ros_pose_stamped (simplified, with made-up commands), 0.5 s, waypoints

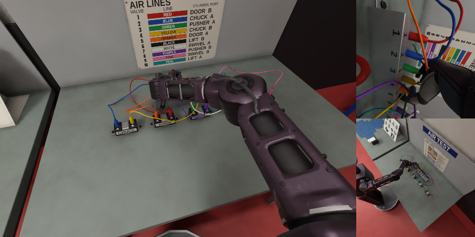R 684 -21 91, 41 -74 -52, 86 50 -4, 15, tips 14 20 90, 14 57 91, 5 37 62, -9 34 55, -18 33 50. Base. Head 0 50. Camera 129 -1 534, 64 0 -77, 0 -100 0
pose: {position: {x: 0.6845, y: -0.0214, z: 0.0912}, orientation: {x: 0.427, y: 0.762, z: -0.256, w: 0.415}}
gripper: {position: 0.0146}
thumb: {thumb_x: 0.0140, thumb_y: 0.0199, thumb_z: 0.0904}
index: {index_x: 0.0145, index_y: 0.0572, index_z: 0.0912}
middle: {middle_x: 0.0054, middle_y: 0.0368, middle_z: 0.0623}
ring: {ring_x: -0.0086, ring_y: 0.0341, ring_z: 0.0553}
little: {little_x: -0.0182, little_y: 0.0326, little_z: 0.0498}
base: {forward: 0.0000, left: 0.0000, turn_left: 0.000}
head: {pan: 0.000, tilt: 0.872}

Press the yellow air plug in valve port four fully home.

pose: {position: {x: 0.6855, y: -0.0230, z: 0.0885}, orientation: {x: 0.425, y: 0.762, z: -0.257, w: 0.415}}
gripper: {position: 0.0142}
thumb: {thumb_x: 0.0140, thumb_y: 0.0206, thumb_z: 0.0902}
index: {index_x: 0.0135, index_y: 0.0589, index_z: 0.0920}
middle: {middle_x: 0.0054, middle_y: 0.0366, middle_z: 0.0630}
ring: {ring_x: -0.0086, ring_y: 0.0338, ring_z: 0.0560}
little: {little_x: -0.0180, little_y: 0.0326, little_z: 0.0499}
base: {forward: 0.0000, left: 0.0001, turn_left: 0.000}
head: {pan: 0.002, tilt: 0.873}
